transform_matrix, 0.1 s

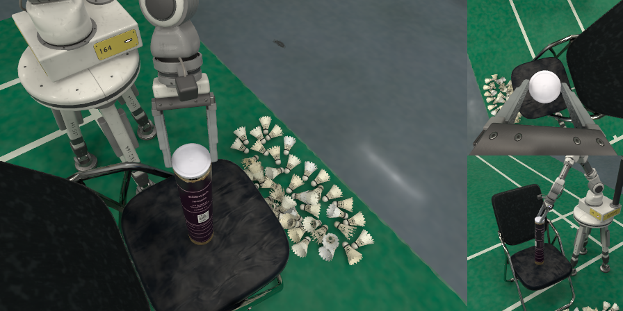R 587 30 818, 39 -19 -90, -46 -89 -1, 67. Camera 844 -98 1280, -40 35 -85, 60 80 5
matrix: 0.799 -0.455 0.394 0.587 -0.412 -0.890 -0.193 0.030 0.438 -0.008 -0.899 0.818; gripper: 0.067

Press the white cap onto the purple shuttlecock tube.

matrix: 0.799 -0.455 0.394 0.586 -0.412 -0.891 -0.193 0.030 0.439 -0.008 -0.899 0.812; gripper: 0.058
